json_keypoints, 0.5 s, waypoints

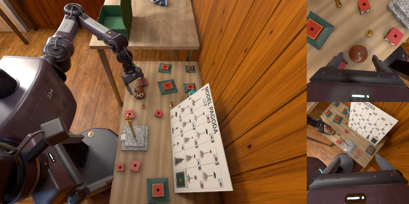R 383 -183 467, 30 35 -89, 73 -68 -2, 110. L 377 312 56, 28 -27 -92, -69 -72 1, 92. Base. Camera 528 -243 819, -5 52 -85, 100 8 -1
{"right": {"points": [346.7, -224.8, 573.4, 335.2, -138.5, 468.3, 430.3, -227.1, 465.5]}, "left": {"points": [343.8, 345.0, 165.9, 338.9, 271.8, 55.8, 415.9, 352.7, 55.2]}, "base": [0.0, 0.0, 0.000]}

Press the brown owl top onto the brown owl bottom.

{"right": {"points": [345.7, -224.8, 573.8, 334.1, -138.6, 468.6, 429.2, -227.1, 465.9]}, "left": {"points": [352.9, 333.9, 127.3, 348.5, 261.4, 16.6, 425.5, 342.3, 17.0]}, "base": [0.0, 0.1, 0.000]}
